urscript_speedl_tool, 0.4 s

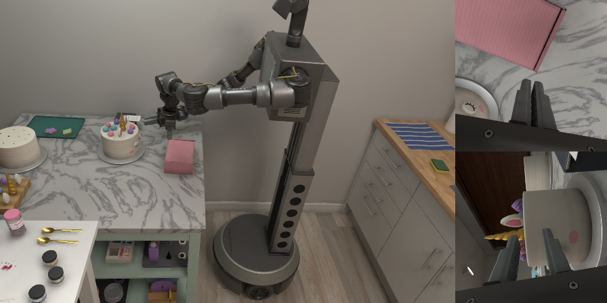R -350 1008 1619, -86 3 -51, -6 99 15, 30. L -185 920 1355, 0 100 0, 20 0 -98, 3. Base. Camera 1953, 6 59 81, 99 -10 0

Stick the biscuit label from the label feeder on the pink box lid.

speedl(in_tool([0.199, 0.016, -0.086, -0.03, 0.71, 0.33]), a=5) # right
rq_move(185) # right
speedl(in_tool([0.000, 0.000, 0.000, 0.00, 0.00, 0.00]), a=5) # left
rq_move(239) # left
set_base([0.000, 0.000, 0.000])
